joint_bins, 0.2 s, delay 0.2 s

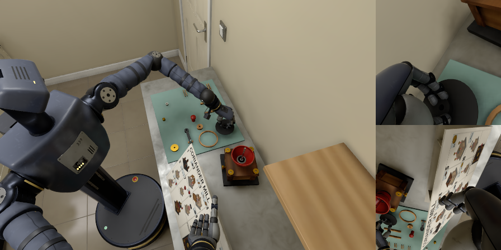R joints 89 14 -61 49 -72 97 -62, 624 9 374, -24 94 -24, 1 -25 -97, 96, tips 15 -12 123, 21 106 124, 4 106 125, -13 107 122, -28 104 102. L joints 35 81 -55 92 60 -37 35, 512 521 66, 0 0 -100, -98 -19 0, 18, tips 15 -29 124, 24 -62 126, 6 -62 125, -10 -43 56, -22 -42 51. Torso joints 760. Base. Camera 660 -136 1019, -29 50 -82, 91 41 -7

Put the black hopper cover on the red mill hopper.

128 128 128 129 128 128 128 255 128 128 128 128 128 128 128 128 128 128 128 128 128 128 128 151 116 136 136 127 92 130 10 128 128 128 128 128 128 128 128 128 128 128 128 128 128 128 128 128 128 128
